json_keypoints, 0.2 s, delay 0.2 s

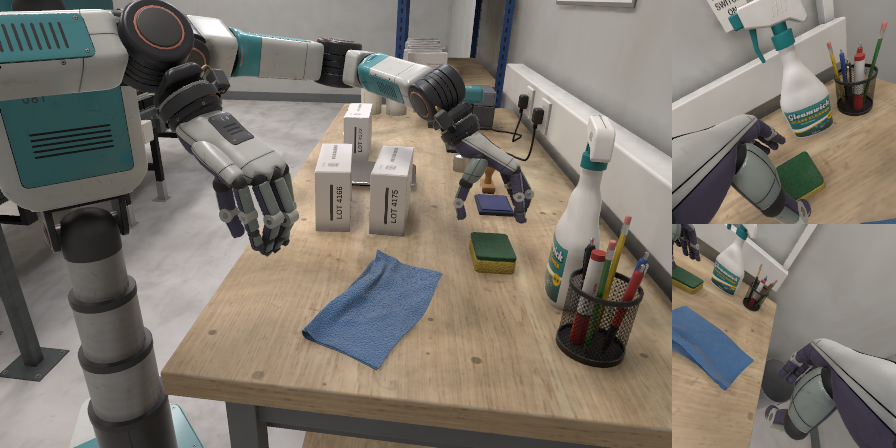R 470 112 1081, 0 0 -100, 89 45 0, 42, tips 15 19 122, 21 76 123, 4 76 123, -12 76 119, -28 78 107. L 476 538 993, 17 -18 -97, -71 -71 1, 81, tips 15 0 122, 21 -95 122, 4 -96 123, -13 -96 120, -28 -95 102. Camera 919 -109 1319, -73 54 -42, 59 81 0
{"right": {"points": [470.1, 111.5, 1200.9, 442.7, 97.8, 1080.8, 498.2, 125.5, 1081.0], "thumb": [14.9, 19.1, 121.8], "index": [21.1, 76.1, 122.8], "middle": [4.0, 76.1, 122.7], "ring": [-12.1, 76.1, 119.4], "little": [-27.9, 77.9, 107.2]}, "left": {"points": [455.3, 559.4, 1109.2, 440.1, 502.0, 993.4, 511.5, 573.4, 992.6], "thumb": [14.6, 0.3, 122.1], "index": [21.2, -95.1, 121.6], "middle": [3.9, -96.3, 123.1], "ring": [-12.9, -95.9, 119.6], "little": [-28.0, -95.0, 101.8]}}

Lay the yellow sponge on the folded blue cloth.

{"right": {"points": [469.2, 111.4, 1200.9, 441.9, 97.6, 1080.9, 497.1, 125.3, 1081.0], "thumb": [15.4, 19.3, 121.7], "index": [21.1, 75.6, 122.4], "ring": [-12.1, 76.2, 119.4], "little": [-27.2, 77.7, 107.1]}, "left": {"points": [456.4, 572.0, 1108.9, 444.3, 514.2, 992.8, 514.3, 587.5, 993.3], "thumb": [14.6, 0.6, 122.0], "index": [21.2, -95.4, 121.9], "middle": [4.0, -96.5, 123.1], "ring": [-12.9, -96.1, 119.5], "little": [-27.9, -95.2, 101.9]}}
